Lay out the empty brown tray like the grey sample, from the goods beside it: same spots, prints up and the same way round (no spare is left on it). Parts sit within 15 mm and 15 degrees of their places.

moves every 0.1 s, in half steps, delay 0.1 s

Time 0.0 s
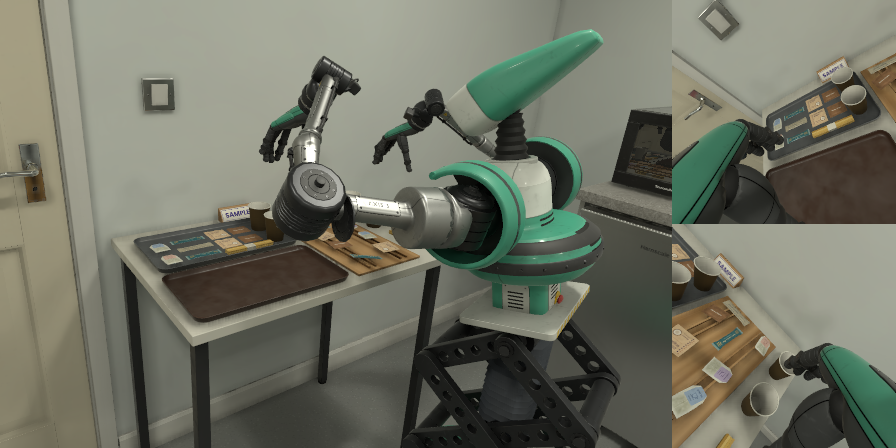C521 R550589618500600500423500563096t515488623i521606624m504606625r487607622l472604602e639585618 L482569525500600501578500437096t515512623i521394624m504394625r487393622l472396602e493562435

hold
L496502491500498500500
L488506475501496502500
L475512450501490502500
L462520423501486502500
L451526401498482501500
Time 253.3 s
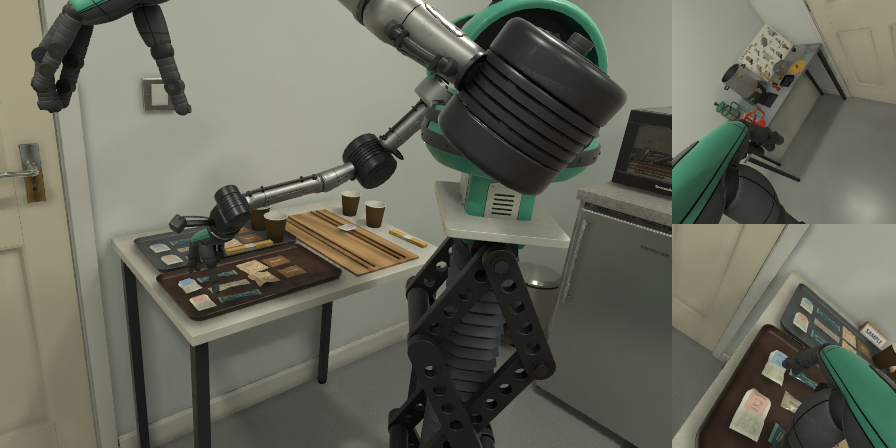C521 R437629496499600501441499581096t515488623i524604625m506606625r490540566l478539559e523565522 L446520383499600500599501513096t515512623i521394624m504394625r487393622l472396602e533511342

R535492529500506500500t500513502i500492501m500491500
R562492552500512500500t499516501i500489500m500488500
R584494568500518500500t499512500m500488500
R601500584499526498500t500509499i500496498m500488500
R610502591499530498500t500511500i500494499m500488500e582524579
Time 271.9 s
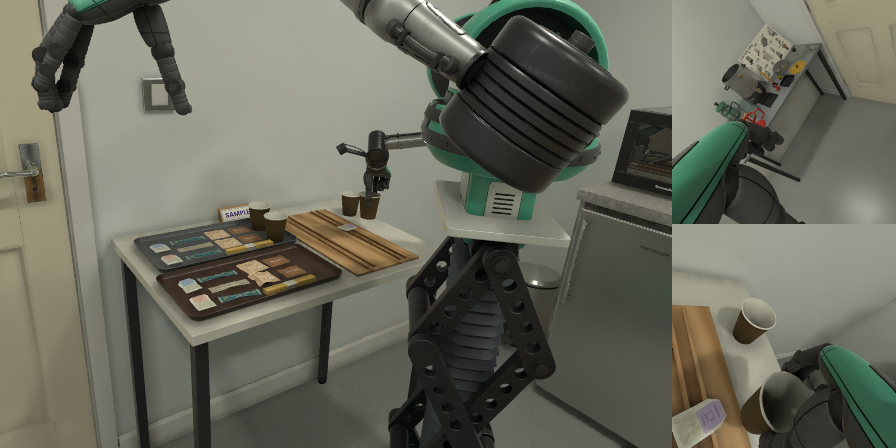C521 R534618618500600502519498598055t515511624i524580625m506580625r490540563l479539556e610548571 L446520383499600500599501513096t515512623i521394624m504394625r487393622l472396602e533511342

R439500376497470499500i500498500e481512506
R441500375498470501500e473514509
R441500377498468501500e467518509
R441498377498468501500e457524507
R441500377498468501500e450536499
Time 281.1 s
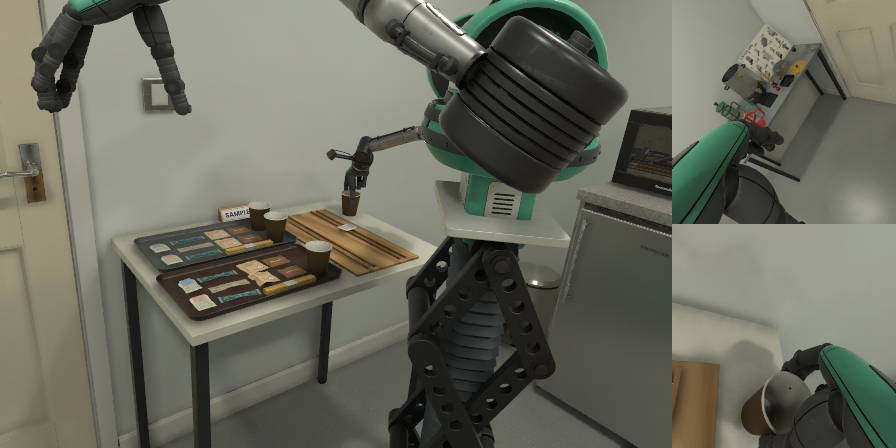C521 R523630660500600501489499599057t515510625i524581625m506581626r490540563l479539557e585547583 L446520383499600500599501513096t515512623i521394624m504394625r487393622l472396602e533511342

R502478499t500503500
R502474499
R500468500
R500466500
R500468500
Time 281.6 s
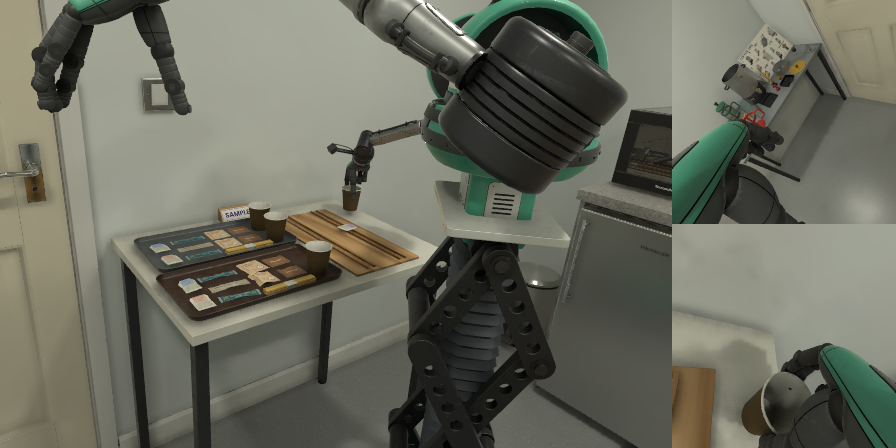C521 R523624660500600501489499599056t515510625i524580625m506580625r490540563l479539557e587542585 L446520383499600500599501513096t515512623i521394624m504394625r487393622l472396602e533511342

R500472500
R500482500
hold
hold
hold
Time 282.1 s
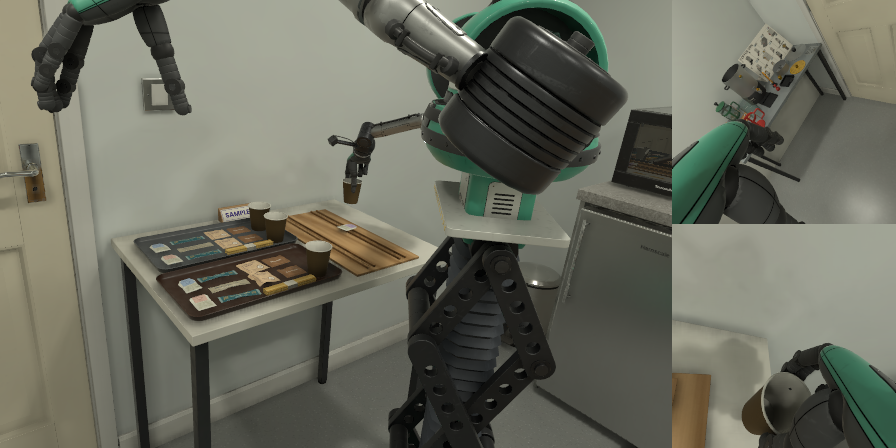C521 R523619659500600501489499599055t515510625i524580625m506580625r490540563l479539557e589540586 L446520383499600500599501513096t515512623i521394624m504394625r487393622l472396602e533511342

R493498483
R484496461
R471496430e516500496
R462498407
R456500386
R451500375e505514491
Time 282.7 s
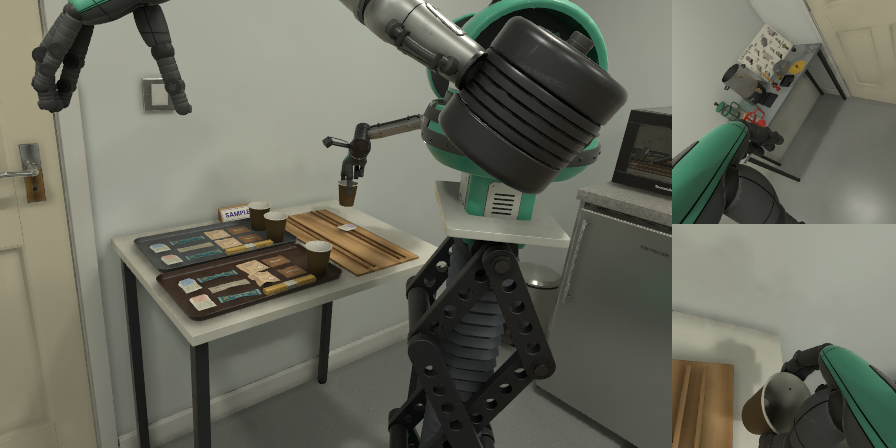C521 R519618650500600501489499599055t515510625i524580625m506580625r490540563l479539557e592540585 L446520383499600500599501513096t515512623i521394624m504394625r487393622l472396602e533511342

R446498371
R446500371
R446500371
R447500370e468536489
R447500370e459542484
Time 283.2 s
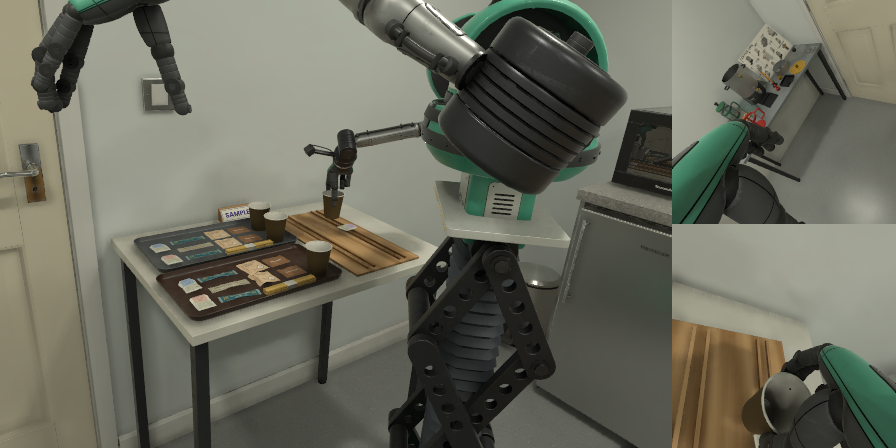C521 R507618619500600502489498599055t515510625i524580625m506580625r490540563l479539557e590546582 L446520383499600500599501513096t515512623i521394624m504394625r487393622l472396602e533511342

R447500370
R446500371498498501500
R447504370
R448510372
R450516378e436556444
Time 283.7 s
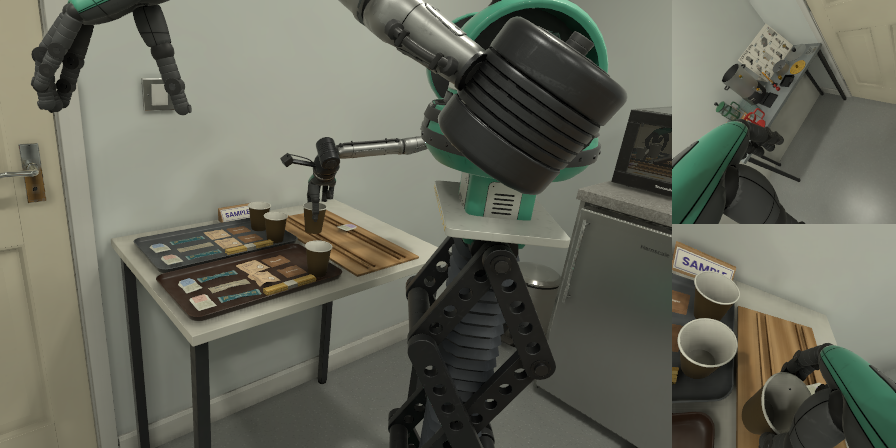C521 R493619586500600502489498599055t515511625i524580625m506580625r490540563l479539557e578560575 L446520383499600500599501513096t515512623i521394624m504394625r487393622l472396602e533511342

R458532401t499503500i500498500m500498500
R470544430
R485544463
R495534489
R503520501
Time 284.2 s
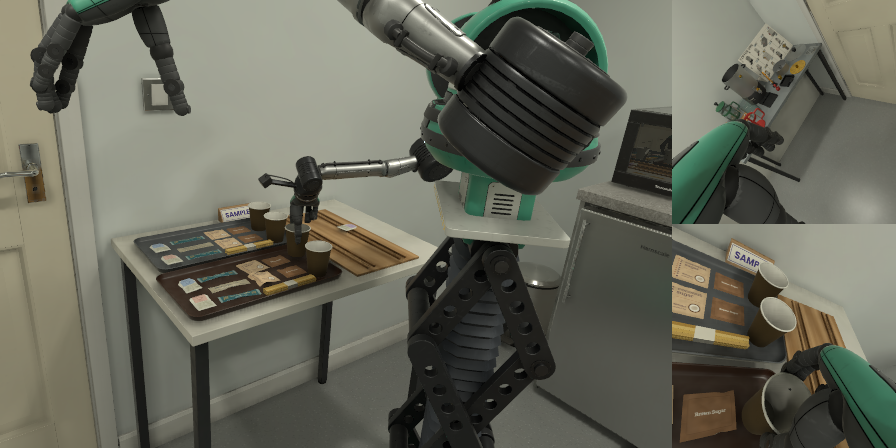C521 R483627561500600501489499599054t514511625i524579625m506580625r490540563l479539557e566571562 L446520382499600500599501513096t515512623i521394624m504394625r487393622l472396602e533511342

R503508501
hold
hold
Rt500502500
Rt500501500i500499500m500499500
Rt500499500i500501500m500501500
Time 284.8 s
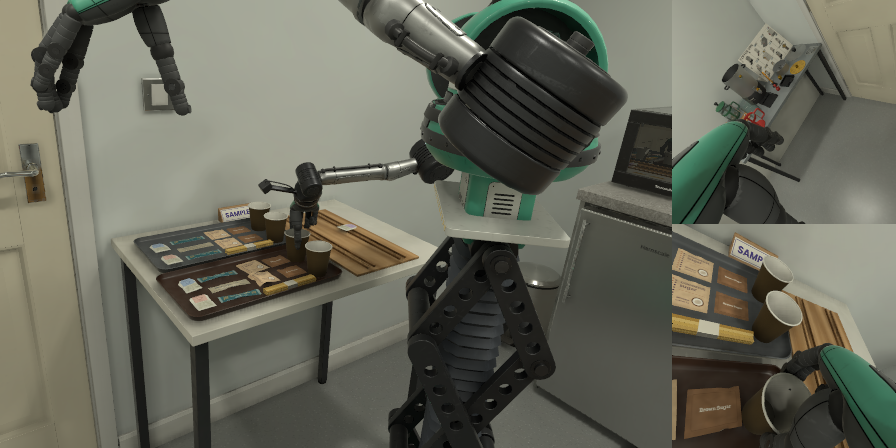C521 R483630561500600501489499599054t514510625i524579625m506580625r490540563l479539557e567571562 L446520383499600500599501513096t515512623i521394624m504394625r487393622l472396602e533511342

Rt500498500i500502500m500502500
Rt500498500i500503500m500503500
Rt500497500i500503500m500503500
Rt500494500i500507500m500507500r500500501
Rt500489500i500512500m500512500r500500502l500500501
Rt501491500i500512500m500511500l500500502
Rr500500502
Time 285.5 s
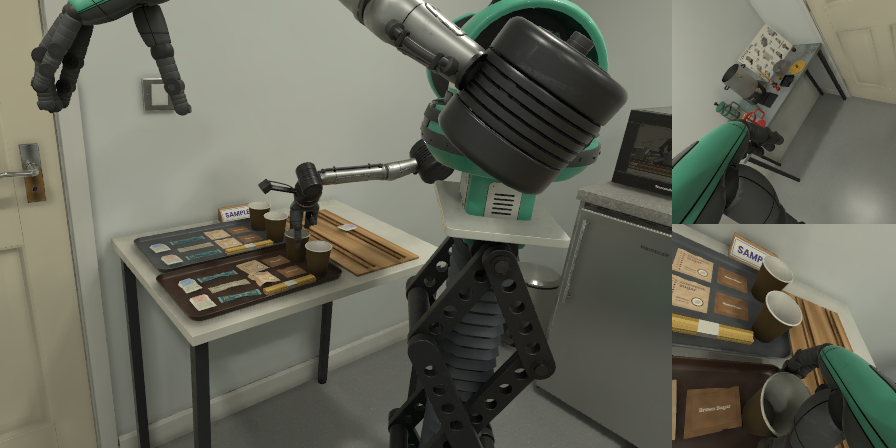C521 R483630561500600501489499599065t514505625i524585626m506586625r490540563l479539557e567571562 L446520382499600500599501513096t515512623i521394624m504394625r487393622l472396602e533511342

hold
Rl500500501
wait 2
R500498500
R500494500
R500488500
R500474500
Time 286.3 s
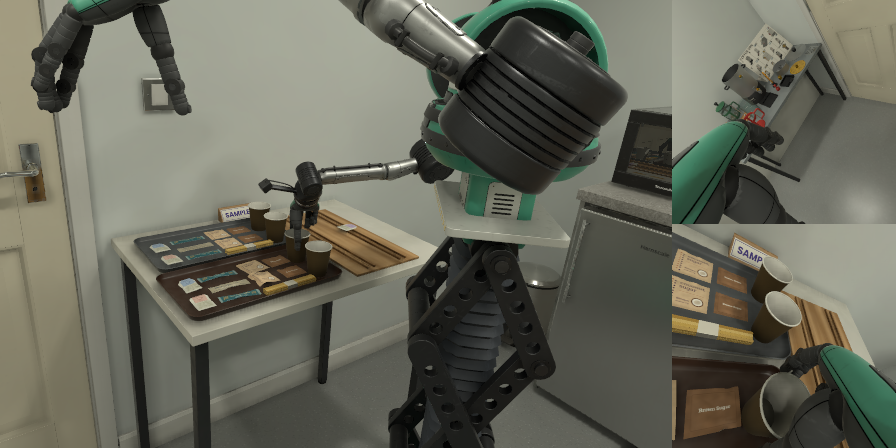C521 R483629561500600501489499599083t515498625i524595625m506595625r490540566l478539559e567571562 L446520383499600500599501513096t515512623i521394624m504394625r487393622l472396602e533511342

R500456500500498500500
R502430499500486500500
R504414494500470500500e514466544
R510414483500446500500e529450562
R517428467500426500500e541436570
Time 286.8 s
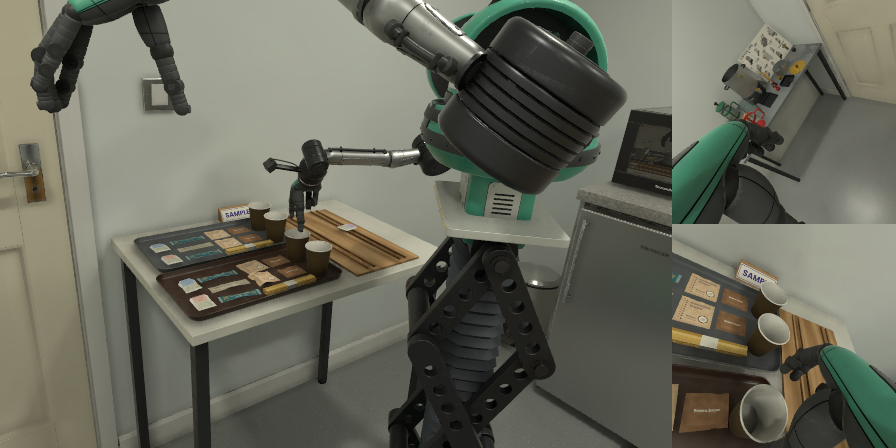C521 R483614560500600501475499597083t515498625i524595625m506595625r490540566l478539559e568567567 L446520382499600500599501513096t515512623i521394624m504394625r487393622l472396602e533511342

R526448453500414500500e549426568
R529462443500414500500e545418564
R530476440498420501500
R528486441497432499500
R524494452497450499500
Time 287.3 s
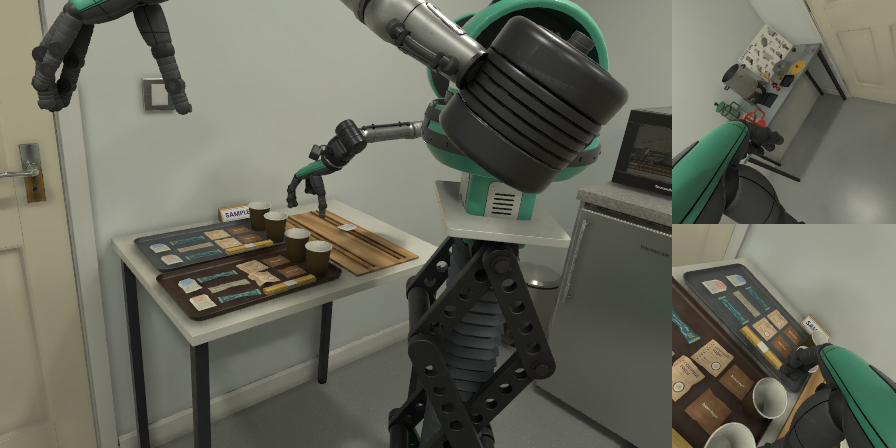C521 R490603547499600501418498557083t515498625i524595625m506595625r490540566l478539559e578549583 L446520383499600500599501513096t515512623i521394624m504394625r487393622l472396602e533511342

R515498464498468501500
R510500481
R503500492500496500500
hold
hold
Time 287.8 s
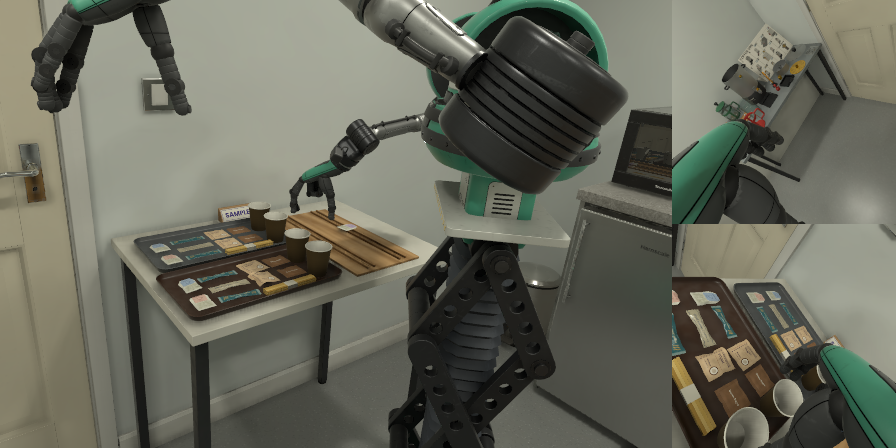C521 R493602540499600501408499540083t515498625i524595625m506595625r490540566l478539559e580543586 L446520383499600500599501513096t515512623i521394624m504394625r487393622l472396602e533511342

hold
hold
hold
hold
hold
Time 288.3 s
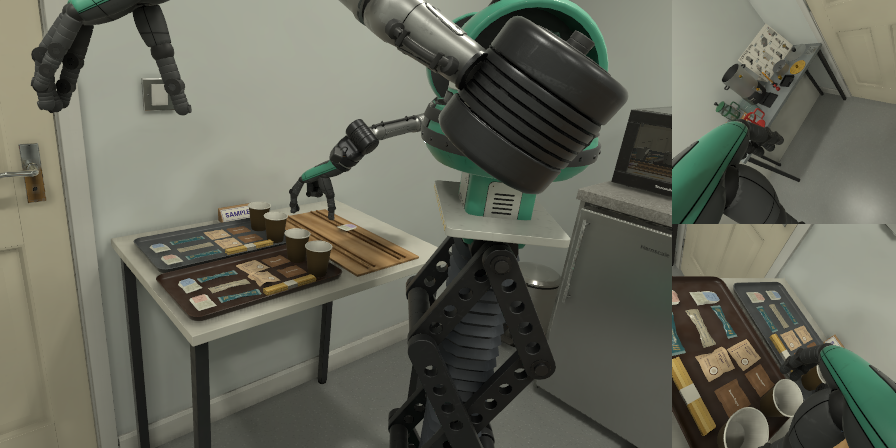C521 R493602541499600501408499540083t515498625i524595625m506595625r490540566l478539559e580543586 L446520383499600500599501513096t515512623i521394624m504394625r487393622l472396602e533511342

hold
hold
hold
hold
hold
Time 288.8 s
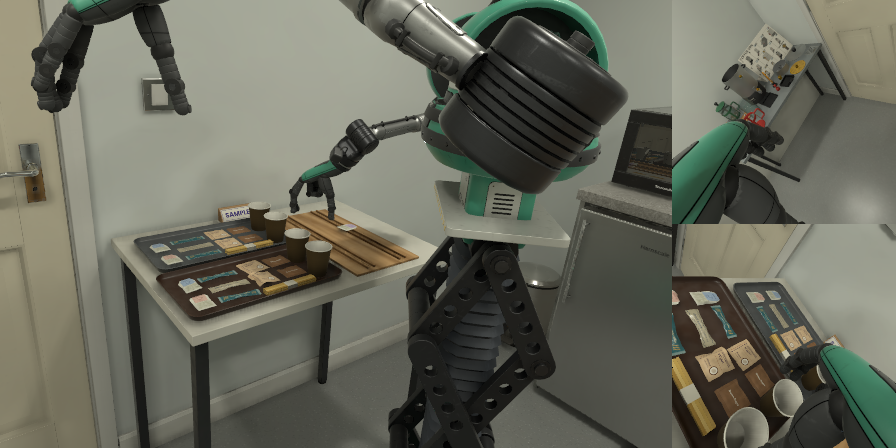C521 R493602541499600501409499540083t515498625i524595625m506595625r490540566l478539559e580543586 L446520383499600500599501513096t515512623i521394624m504394625r487393622l472396602e533511342

done
